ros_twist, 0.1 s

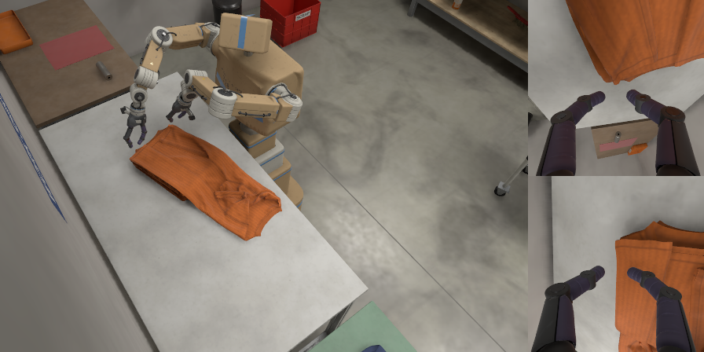R 573 -70 159, 36 15 -92, -88 -27 -39, 30, tips 0 -23 146, 0 23 147. L 358 -101 156, 21 -37 -91, 98 12 18, 28, tips 0 23 146, 0 -22 146. Base. Camera 856 1160 1558, -37 -45 -82, -80 60 3

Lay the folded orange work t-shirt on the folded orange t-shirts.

right_twist: {linear: {x: 0.003, y: -0.015, z: -0.003}, angular: {x: 0.02, y: -0.01, z: 0.00}}
right_gripper: {position: 0.030}
right_thumb: {thumb_x: 0.000, thumb_y: 0.000, thumb_z: 0.000}
right_index: {index_x: 0.000, index_y: 0.000, index_z: 0.000}
left_twist: {linear: {x: 0.002, y: -0.017, z: 0.002}, angular: {x: 0.00, y: 0.00, z: 0.00}}
left_gripper: {position: 0.028}
left_thumb: {thumb_x: 0.000, thumb_y: 0.000, thumb_z: 0.000}
left_index: {index_x: 0.000, index_y: 0.000, index_z: 0.000}
cmd_vel: {linear: {x: -0.011, y: 0.043}, angular: {z: 0.00}}
